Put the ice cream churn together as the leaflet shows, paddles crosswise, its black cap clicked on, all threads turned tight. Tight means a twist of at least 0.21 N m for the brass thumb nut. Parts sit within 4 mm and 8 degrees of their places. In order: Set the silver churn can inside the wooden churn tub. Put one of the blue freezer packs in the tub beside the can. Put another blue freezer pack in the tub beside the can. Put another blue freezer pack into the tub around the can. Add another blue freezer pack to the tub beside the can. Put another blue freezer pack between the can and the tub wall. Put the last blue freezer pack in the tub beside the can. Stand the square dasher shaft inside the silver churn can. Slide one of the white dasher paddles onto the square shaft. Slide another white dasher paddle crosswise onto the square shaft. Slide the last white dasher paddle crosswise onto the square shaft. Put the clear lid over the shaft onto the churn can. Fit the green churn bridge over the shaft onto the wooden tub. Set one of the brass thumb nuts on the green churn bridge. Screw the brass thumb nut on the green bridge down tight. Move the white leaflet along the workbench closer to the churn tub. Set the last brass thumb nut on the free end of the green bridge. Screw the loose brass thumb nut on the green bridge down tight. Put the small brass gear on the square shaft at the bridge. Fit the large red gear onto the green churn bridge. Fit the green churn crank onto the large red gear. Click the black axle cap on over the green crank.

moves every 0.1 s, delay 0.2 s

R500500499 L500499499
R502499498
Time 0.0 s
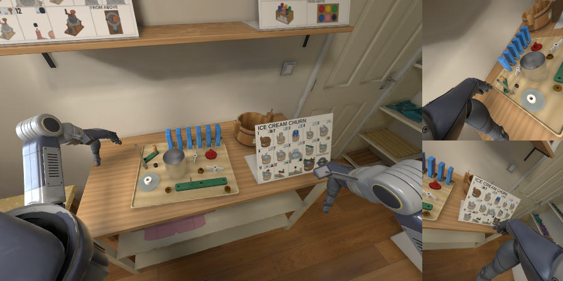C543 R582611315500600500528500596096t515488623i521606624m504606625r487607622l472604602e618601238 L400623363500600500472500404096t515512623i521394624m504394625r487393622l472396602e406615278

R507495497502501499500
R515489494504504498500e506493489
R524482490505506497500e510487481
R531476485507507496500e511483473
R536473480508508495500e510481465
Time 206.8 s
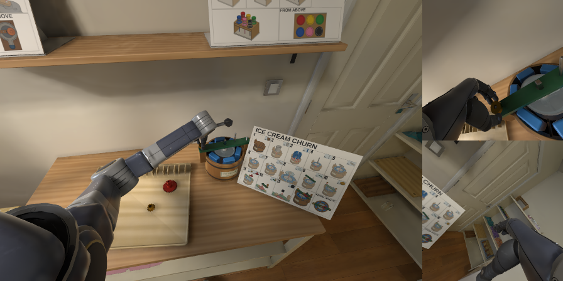C543 R620579281539591516553464577096t515488623i521606624m504606625r487607622l472604602e616572185 L490636387500600500521500402025t516476625i524436626m506436625r490459566l479461559e432601316

L500500498500547499500r500500497
L500500498499545499500l501499498
L500500498499545499500r500500497l500500498e497485508
L499500498500545499500
L499500497499545500500m499506498r500500497l500500498
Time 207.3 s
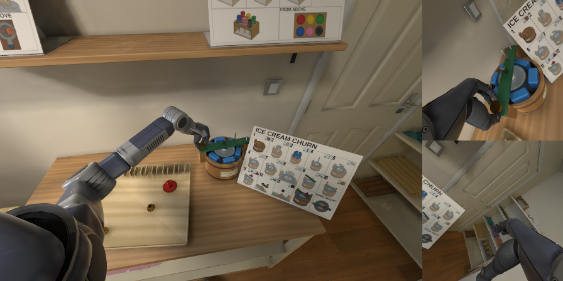C543 R620579281539591516553464577096t515488623i521606624m504606625r487607622l472604602e616572185 L490636387499600500435499424021t515473624i524436626m506437625r490460561l479461556e420598312

L499500497499545500500
L499500498499545500500
L498500498499542499500t501491498i499508498m500505498l500499499
L498499497499526499500t500497499i499503499m500502499l500500499
L498499497500509500500t500501500i500499500m500499500r500500501l500500501
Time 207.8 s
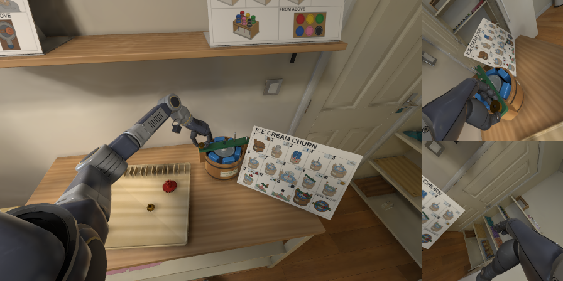C543 R620579281539591516553464577096t515488623i521606624m504606625r487607622l472604602e616572185 L490636387499600501400499500021t515473624i524435626m506438625r491460558l479460553e430589322

Lt500502500i500498500m500497500r500500501
Lt500503500i500497500m500496500
L499499498499500500500t500504500i500496500m500496500
Lt500502500i500495500m501495500r500500502l500500502
Li500497500m501495500l500501504
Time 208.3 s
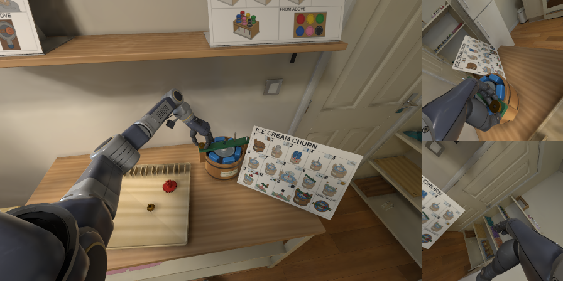C543 R620579281539591516553464577096t515488623i521606624m504606625r487607622l472604602e616572185 L490636387500600501403500523027t515475624i524433626m505434625r491460559l479460554e437586325

L500500499500498500500m501497500
L499500499500484500500i499501500r500500502l500500503e481507492
L498500499500467500500m500501500
L498499498500458500500r499500502l501500502
L499498499501456500500r499500502
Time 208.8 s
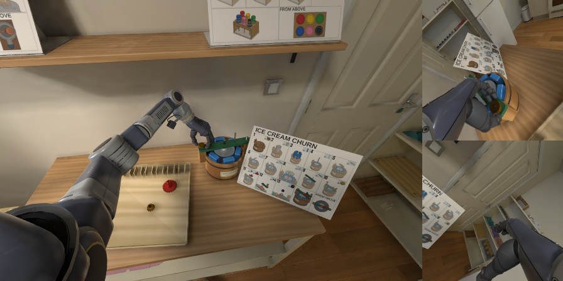C543 R620579281539591516553464577096t515488623i521606624m504606625r487607622l472604602e615572185 L490636387499600500401499513033t515477624i524429626m507429625r491460561l478461558e433587324

L500499499501455499500r500500502e480518480
L501500498500453499500r500500502e497529480
L501500499500452499500r500500502e512535483
L500499500500452500500
L499499500500452500500
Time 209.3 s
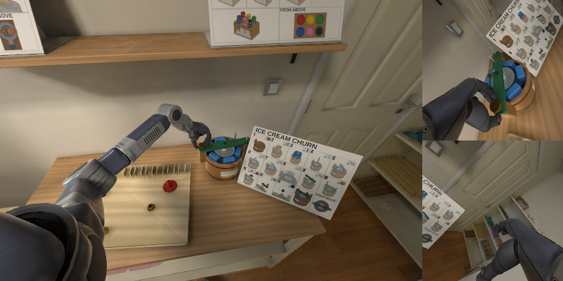C543 R620579281539591516553464577096t515488623i521606624m504606625r487607622l472604602e616572185 L490637387500600500424500435033t515477624i523429626m506429625r490460565l479461560e421600313

L499500499500450500500
L499500499500448501500
L499500499499447501500
L499500499499446501500t500499500i500503500m500501500e543489519
L499500498499446501500t500495500i500506500m500505500
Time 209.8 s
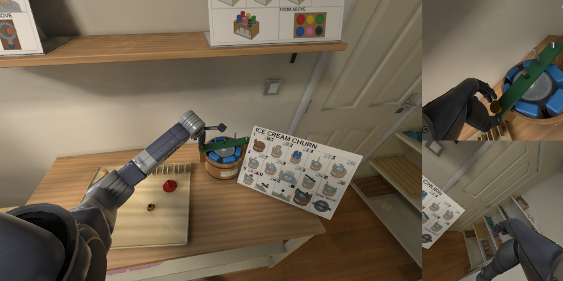C543 R620579281539591516553464577096t515488623i521606624m504606625r487607622l472604602e616572186 L490636387501600500508500400033t515477624i523429626m506429625r490460566l479461560e433607312

L499499498500447501500i500506499
L500500497499463501500t501500500i500507499m500505500
Lt502501500i500506500m500505500
L498500499499513501500i500499500m500505500e488502499
L498500499500537500500t501496499i500501499m500501499
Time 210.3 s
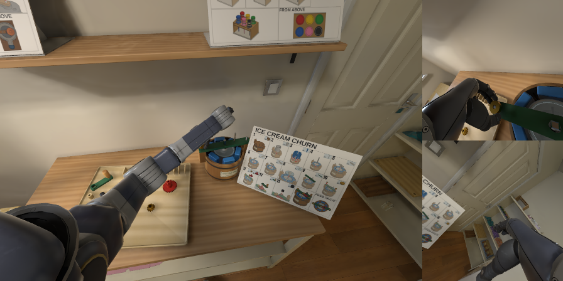C543 R620580281539591516553464577096t515488623i521606624m504606625r487607622l472604602e615572185 L490636387501600501584500446025t514475624i523436625m506434625r490460566l479461560e455601320

L499500498499550500500t501490498i500502498m500502498r500500498l500500498
L499500498499553500500t500487498i499504499r500500497e456511483
L500500499500553500500t500491498i499505499m500503499r500500497l501500497
L500500499500552500500t499491498i499507499m500504499r500500497e463503485
L500500499500551499500t500490498i499508498r500500497l501499497
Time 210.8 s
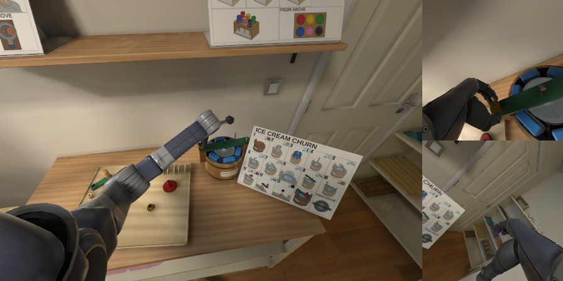C543 R620579281539591516553464577096t515488623i521606624m504606625r487607622l472604602e616572185 L490637387500600500534500406022t516473624i524435625m506436625r490460564l479461558e439606315

L499500499500549499500m500505498r500500497
L499500498500548499500r500500497l500500498
L499500498499547500500r500499497l500500498
L499500498499546500500t501490497l500500498
L499500498499547499500
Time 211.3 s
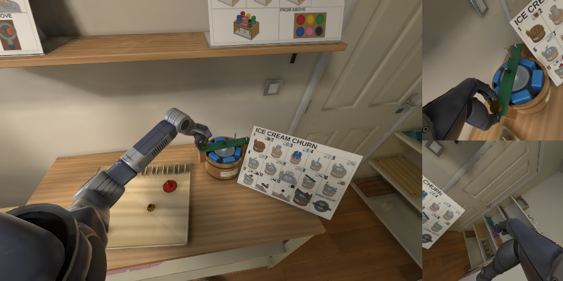C543 R620579281539591516553464577096t515488623i521606624m504606625r487607622l472604602e616572185 L490637387499600501442500419022t515473624i524436625m507436625r490460560l479460554e424605310

L499500498499547499500r499499498l500499498
L498500498499545500500
L498500498499544500500
L499499498499533500500i499509498r500498499l500499499
L499499498499515500500
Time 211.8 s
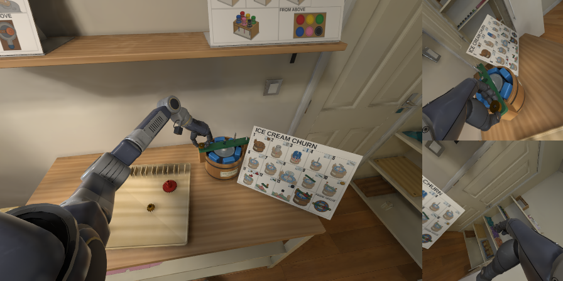C543 R620579281539591516553464577096t515488623i521606624m504606625r487607622l472604602e616572185 L490637387500600501400500493022t515473624i524435625m507436625r490459556l478459551e431595320

Lt500492498i499507498m499504499
L498499498500501500500t500493499i499506498m500502500
Lt501492499
Lt501491498i499507498m500504499
Lt501495499i499504499m500502499
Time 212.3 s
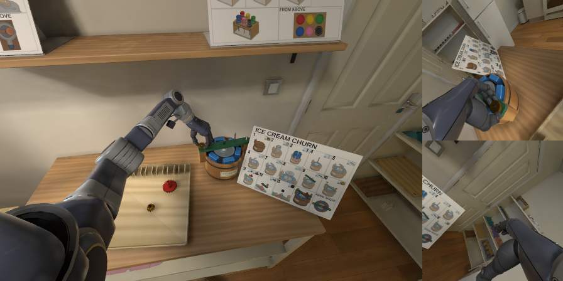C543 R620579281539591516553464577096t515488623i521606624m504606625r487607622l472604602e615572185 L490637387500600500403500523022t514473624i524436625m506436625r490457555l478458551e439588325

Lt500500499i500501500m499500500
Lt500502500i500498500m500498500
Lt500503500i500497500m500497500
Lt500504500i500496500m500496500
Lt500502500
Li500498500m500498500
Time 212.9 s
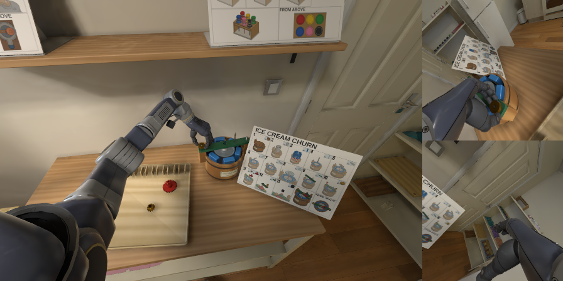C543 R620579281539591516553464577096t515488623i521606624m504606625r487607622l472604602e616572185 L490637387500600500403500523027t514476624i524433626m506434625r490457555l478458551e439588325

Lt501499500i500498500m500498500r500501502l500501501
L500499499500490500500t501500500r500502506l501502505e489505495
L499499499500472500500r500501504l500501504
L498500498500460500500m500499500r500501506l501501506
L499500498500455500500r500501505
L500499499500452499500l501501504e485529475
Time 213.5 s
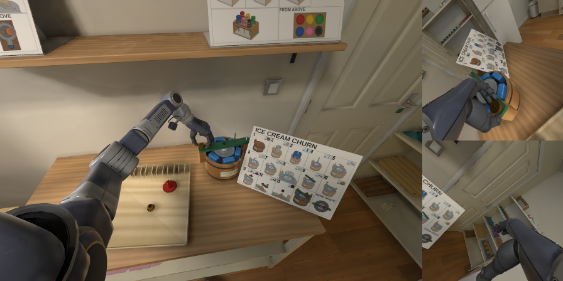C543 R620579281539591516553464577096t515488623i521606624m504606625r487607622l472604602e615572185 L490637387499600500400499503032t515477624i524429626m506430625r490459560l478460554e433592322

L500499499501451499500r500500502l500500502
L500499499501452500500r500500501l500500501
L501499499500452500500r500500501
L501499499500452500500
L500500499500451500500
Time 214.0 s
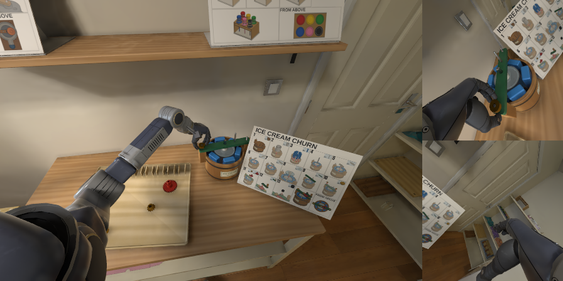C543 R620579281539591516553464577096t515488623i521606624m504606625r487607622l472604602e616572186 L490637387500600500435500424033t515477624i524429626m506429625r490459565l479461559e425606310

L499500500500447500500e529499512
L499500499499444501500t500498501i500504500m500503500
L499500499499443501500t500496501i500506500m500505500
L499500499500445501500t500496500i500506500m500505500e546485520
L500499498500465501500t500494500i500506500m500505500
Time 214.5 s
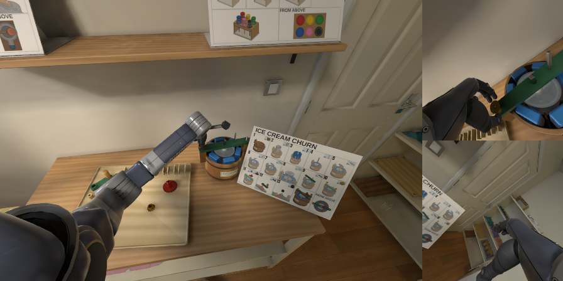C543 R620580281539591516553464577096t515488623i521606624m504606625r487607622l472604602e616572186 L490637387501600500527500404032t515477624i524430626m506430625r490460566l479461559e438608313

L499499498499490501500t501499500i500506500m500505500
L498500499499519501500t501498500i500502500m500501500
L498500499499544500500t501493498i499504498m500502498
L499500498499555500500t501487497i499505498m500503498r500500497l500500498e456511482
L499500498500557500500t501485496i499508497m500505498l501500497
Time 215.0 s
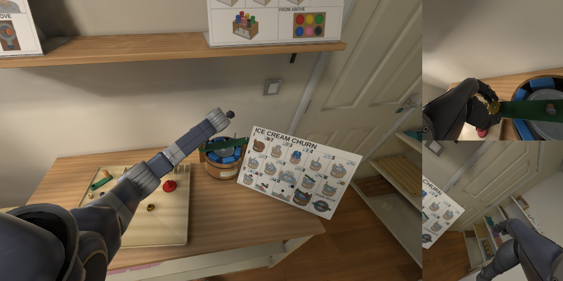C543 R619579281539591516553464577096t515488623i521606624m504606625r487607622l472604602e615572185 L490636387500600500562500422024t515476625i524437626m506436626r490460566l479461559e447605317

L500500498500555500500t500486496r500500497
L500500498500553500500i498509497r500500497l501499497e473495493
L500499499500551499500t500488497i498510497
L499499499499549499500r500500497l500500498
L499499498499548499500r500500497l500500498
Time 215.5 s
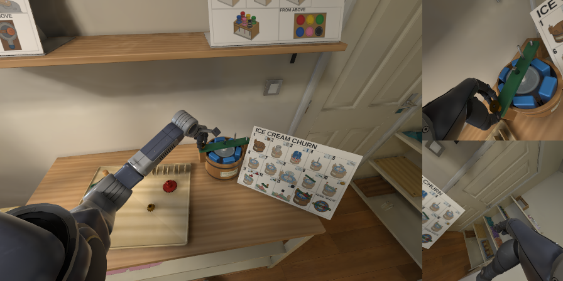C543 R620579281539591516553464577096t515488623i521606624m504606625r487607622l472604602e616572185 L490637387499600500464500407021t514472624i524435626m506436625r490460562l479461556e428608309

L499499498500549499500
L499499498500549499500r500499497l500499498
L499499498499546500500
L499499498499544500500
L499499498499536500500t500493498i499506498m500503499
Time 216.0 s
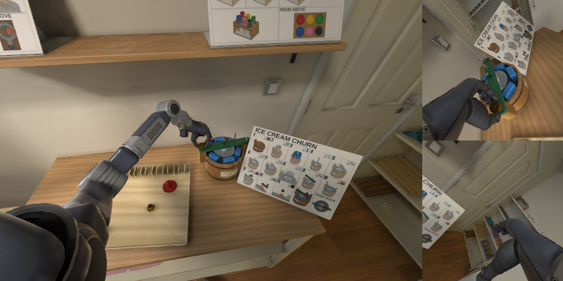C543 R620579281539591516553464577096t515488623i521606624m504606625r487607622l472604602e616572185 L490637387499600501404500473021t514472624i524436626m506436625r490459558l479460553e428599316

L499499498499519499500t500499500i500501500m500501500r500500501
Lt500501500i500499500m500499500l500500501
L498499498500501500500t500502500i500497500m500497500
Lt500503500i500496500m500496500
Lt500504500i500495500m500495500r500501501l500501501
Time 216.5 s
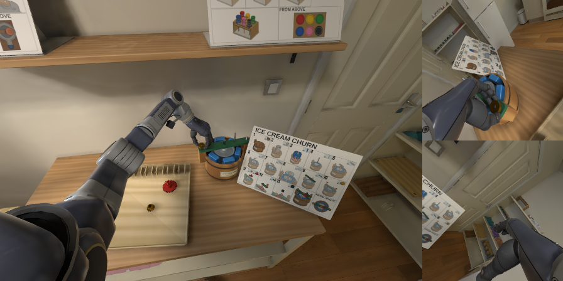C543 R620579281539591516553464577096t515488623i521606624m504606625r487607622l472604602e615572185 L490637387500600500403500523024t514474624i524435626m506436625r490459558l478459552e439589325

L500499499t501502500m500496500r500500503l501501504
Lr500500504
L500499499500493500500r500500503l500501504
L499500499500477500500r500500502l500501502e476516487
L498500499501463500500r500500502l500500502
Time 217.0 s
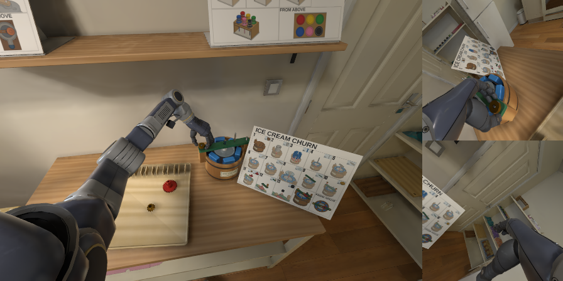C543 R620579281539591516553464577096t515488623i521606624m504606625r487607622l472604602e616572185 L490637387500600500403500524033t515477624i524429626m506429625r490459561l479460556e440588325

L499499498501457500500
L500499498500453500500r500500502l500500502e485532474
L500499499500451499500r500500502
L500499500500450499500
L500499499500450500500
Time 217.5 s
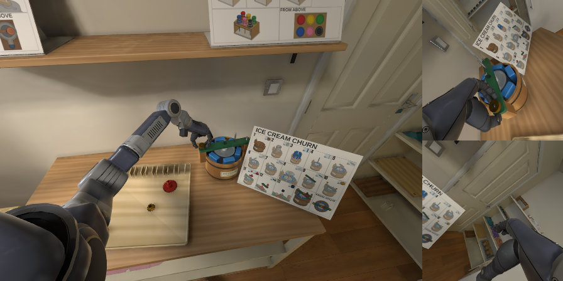C543 R620579281539591516553464577096t515488623i521606624m504606625r487607622l472604602e616572185 L490637387499600500409499458033t515477624i524429626m506429625r490459564l478461559e428602314

L500499499500450500500
L500500499500449500500
L500500499500446501500
L499500499500444501500t500497500i500504500m500502500
L499500499500443501500t500495500i500507500m500504500e542488520
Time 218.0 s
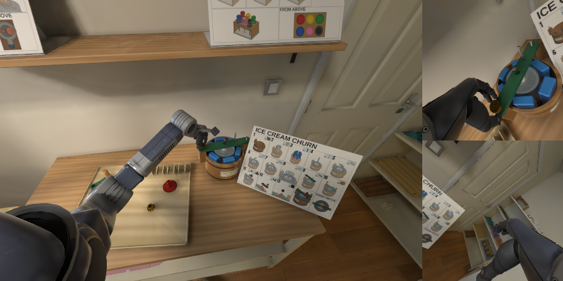C543 R620579281539591516553464577096t515488623i521606624m504606625r487607622l472604602e616572186 L490637387501600500483500402033t515477624i524429626m506429625r490459565l478461560e431610309

L499500499500444501500t500495500m500504500
L499499499500462501500t500496500i499507499m500505500
L500499498499487501500t501500500i500507500m500504500
L498500499499517501500i500501500m500505500
L498500499499542500500t502496499i499502499m501500500e465511488
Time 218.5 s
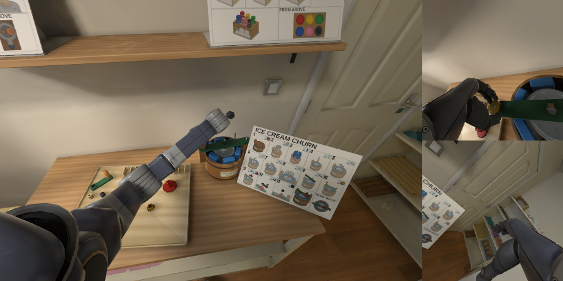C543 R620579281539591516553464577096t515488623i521606624m504606625r487607622l472604602e615572185 L490637387501600501570500429025t514474625i524435626m506434625r490459565l478461560e451606317

L499500498499554500500t501490498i499504498m500501499l501500499
L500500498500557500500t500486497i499508498m500502499r500500497l501500497
L500500498500555500500t500486496i499510497m500505498e466502486
L500500498500553500500t500487497l501500497
L500500499499552499500i498511497r499500497l501500497
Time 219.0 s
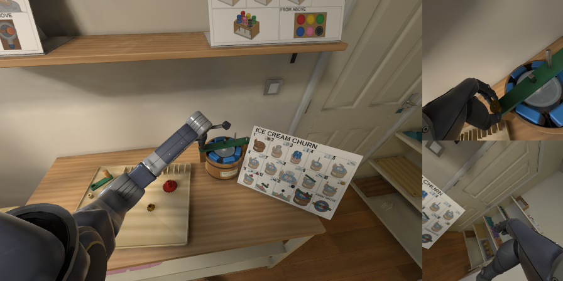C543 R620579281539591516553464577096t515488623i521606624m504606625r487607622l472604602e616572185 L490637387500600500505500400022t515473624i524435626m506436625r491459565l479461559e436611310

L499500498499550499500
L499500498500549499500r500500497l500500498
L499500498499550499500r500499497l500500498
L499500498499550500500
L499499498499547500500t502488497r500499498l500499498
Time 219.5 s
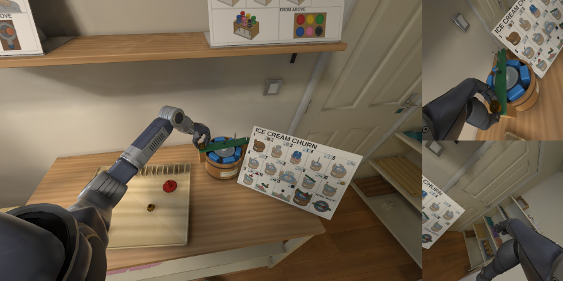C543 R620579281539591516553464577096t515488623i521606624m504606625r487607622l472604602e616572185 L490637387499600500420500440021t513472624i524435626m506436625r490460560l479461555e427605311

L499500498499544500500
L499499498499536499500r500499498
L499499497499519499500
Lt502492498i498509498m500504499r499499499l500499499
Lt502491498r499499499
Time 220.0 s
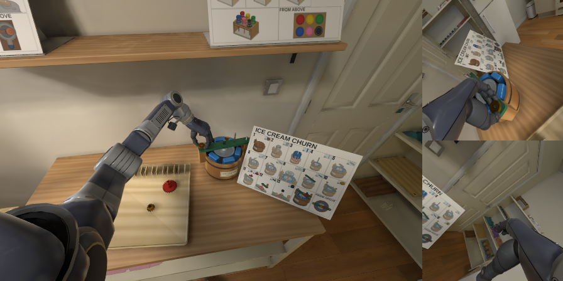C543 R620579281539591516553464577096t515488623i521606624m504606625r487607622l472604602e615572185 L490637387500600500402500519021t513472624i524435626m506436625r490458557l479460552e439590324

Lt503489497
L499499498t502493499i499505498m500503499
Lt500499500i500501500m500501500
Lt500501500i500499500m500499500r500501500
Lt500502500i500497500m500497500
Lt500503500i500496500m500496500
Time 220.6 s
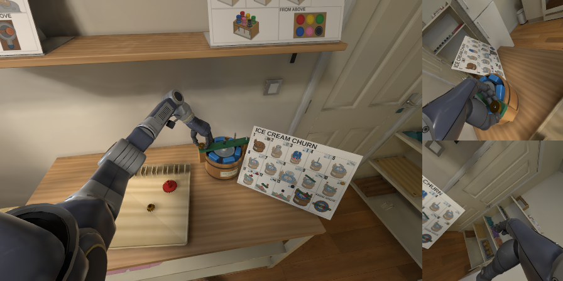C543 R620579281539591516553464577096t515488623i521606624m504606625r487607622l472604602e615572185 L490637387500600500403500524023t513474625i524435626m506435625r490457556l478459551e440589325

Lt501505500i500493500m500495500r500500502l500501501
Lt501503500i500496500m500496500r500500504l501502503
Lt502501500i500498499m500498500r501503504l501501505
Lr500501506
Ll500500502
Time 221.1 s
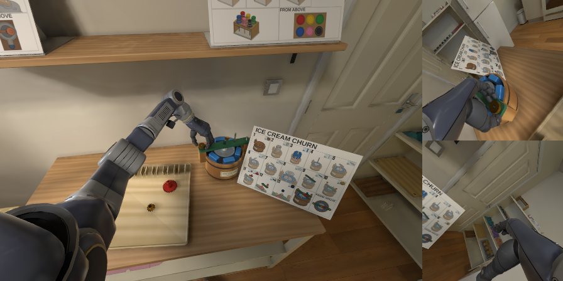C543 R620579281539591516553464577096t515488623i521606624m504606625r487607622l472604602e616572185 L490637387500600500403500523034t514478625i524428626m506429625r490459559l478461553e440589325

L499499499500493500500i500501500r500499503l500500502
L499499499500476500500r500500502e476517486
L499500499501462500500r500500502l500500502
L499500498501456500500e477533473
L499499498500453500500r500500501l500500502
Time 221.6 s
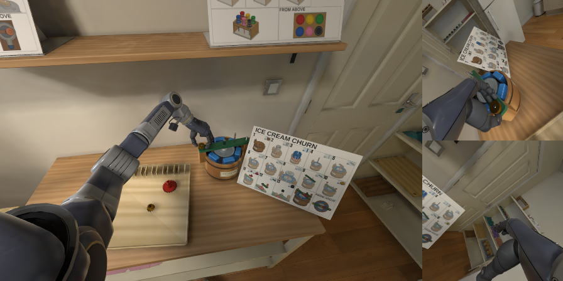C543 R620579281539591516553464577096t515488623i521606624m504606625r487607622l472604602e615572185 L490637387499600500400499499033t515478625i524429625m506429625r490460565l478461557e435593322

L499498499500451499500l501500501e493527477
L500499500500450499500
L500499500500450500500
L500500499500450501500
L500500499500448500500
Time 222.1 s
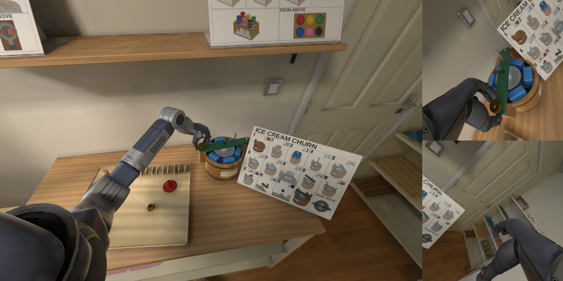C543 R620579281539591516553464577096t515488623i521606624m504606625r487607622l472604602e616572185 L490637387500600500440500420033t515478625i524430625m506429625r490460566l479461559e428609309

L500500499500446500500
L499500499500444501500t500496500i500504500m500504500e535493517
L499500499500443501500t500494500i500505500m500505500
L499499499500445501500i500506500m500505500
L500499498499465501500t500500499i500506500m500505500
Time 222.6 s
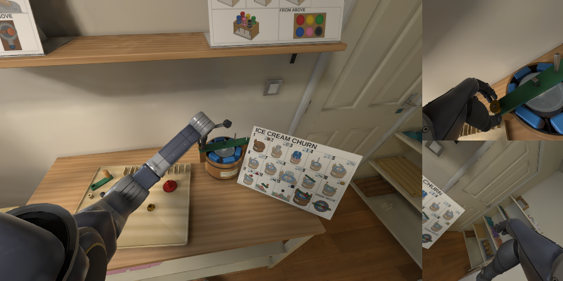C543 R620579281539591516553464577096t515488623i521606624m504606625r487607622l472604602e616572186 L490637387501600500537500407029t515476625i524432626m506431625r490460566l479461559e441611311

L500499498499490501500t501500500i500506500m500505500
L498500499499519501500t501496499i500502499m500501499e484504497
L499500499499544500500t501490498i499503498m500502498r500500499l500500499
L499500498499555500500t501485497i499504498m500504498r500500497l500500497e459513482
L499500498500557500500t501485496i499507498m500505498
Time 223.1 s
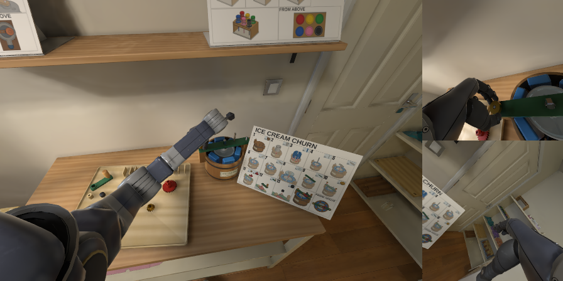C543 R619579281539591516553464577096t515488623i521606624m504606625r487607622l472604602e615572185 L490637387500600500554500416024t515475624i524436626m506436625r490460566l479461559e449608315

L500500499500555500500t500487497r500500497l501500497
L500500499500553500500t500488497i498509498r500500497e473495494
L500500499500551499500l501499498
L499500498500550499500r500500497l500500498
L499499498499550499500
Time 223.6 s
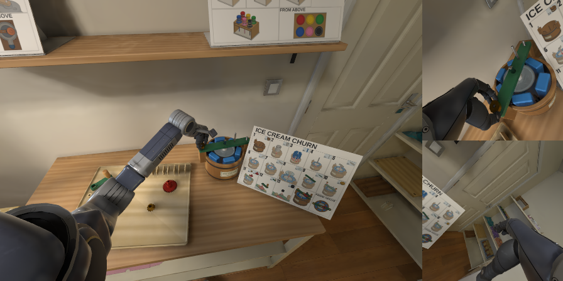C543 R620579281539591516553464577096t515488623i521606624m504606625r487607622l472604602e616572185 L490637387499600500454499411021t514472624i524435626m507436625r490460561l479461555e431611308

L499500498499549500500r500499497l500500498
L500500498500549500500
L500499498500547499500
L499500498499544500500r499499498l500499499
L499499498500534500500t501493499i500504499m500503499r500499499
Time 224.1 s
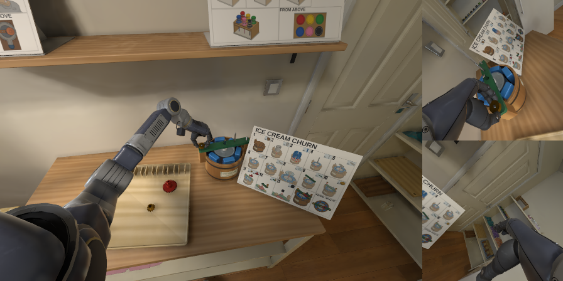C543 R620579281539591516553464577096t515488623i521606624m504606625r487607622l472604602e616572185 L490637387499600500401499484021t514472624i523435626m507436625r490459558l479460552e431601316

L499499498500517500500t500499500i500501500m500501500r500500501l500500501
Lt500501500i500498500m500499500l500501501
Lt500502500i500497500m500497500
Lt500503500i500496500m500496500
Lt500503500i500496500m500496500
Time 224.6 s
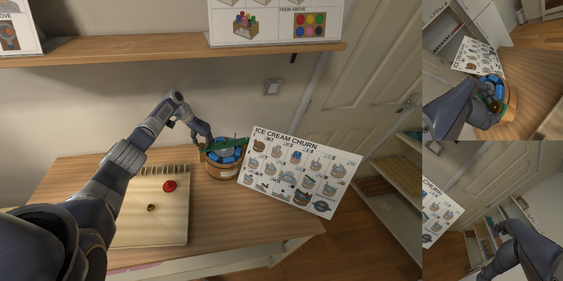C543 R620579281539591516553464577096t515488623i521606624m504606625r487607622l472604602e615572185 L490637386500600500403500524025t514474625i524434626m506435625r490459558l478460553e441590325

Lm500497500
Lt501501500i500497500r500500502l501500502
L500499499i500499500r500502503l500500503
Lr500502503
L499499499500492500500r500502503
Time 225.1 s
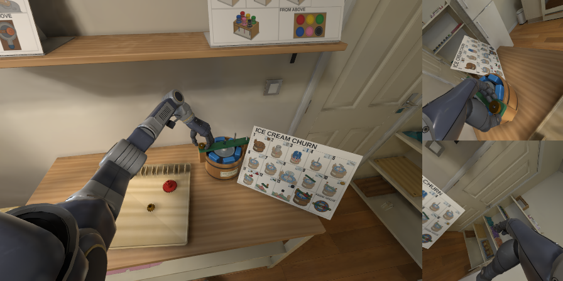C543 R620579281539591516553464577096t515488623i521606624m504606625r487607622l472604602e616572185 L490637387499600500403500524033t514477625i524429626m507430625r490459559l479460554e441590325

L499500499500475500500r500500502l500500502e477520485
L499500499501463500500r500500502
L499499498501456499500r500500502
L499499498500451499500r500500502l501500502e488535471
L499499499500449499500r500499502l501501503
